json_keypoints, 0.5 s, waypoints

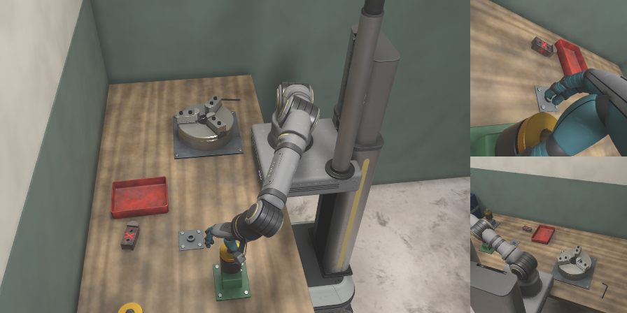R 327 447 138, 1 0 -100, 71 -70 0, 73, tips 13 -4 104, 20 82 105, 6 82 105. Base. Camera 381 1134 1085, -9 -73 -67, -99 12 0
{"arm": {"points": [326.5, 446.2, 257.7, 294.0, 479.5, 137.7, 360.1, 413.9, 137.8], "thumb": [13.0, -3.9, 104.4], "index": [20.1, 81.7, 105.0], "middle": [5.7, 81.9, 105.0]}, "base": [0.0, 0.0, 0.000]}

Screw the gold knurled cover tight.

{"arm": {"points": [367.1, 413.4, 257.2, 326.7, 433.7, 137.3, 407.8, 394.2, 137.2], "thumb": [11.4, -0.4, 104.5], "index": [20.0, 82.5, 105.8], "middle": [5.7, 82.0, 104.9]}, "base": [0.0, 0.1, 0.000]}
